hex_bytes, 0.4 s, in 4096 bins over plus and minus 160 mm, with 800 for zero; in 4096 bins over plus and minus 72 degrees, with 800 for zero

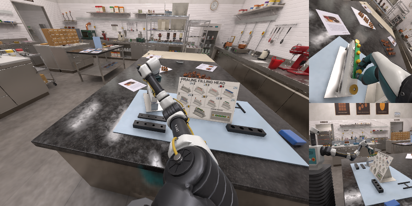R 3 365 727, 0 100 0, 17 0 99, 7, tips 15 35 124, 23 57 125, 7 59 125, -10 43 56, -22 42 51. Base. Head -58 34. Camera 564, 2 58 81, 100 -3 0

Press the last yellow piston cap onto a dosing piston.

7F47FC86C800800800FFF800800800800800800800800800800800800800800800800800800800800
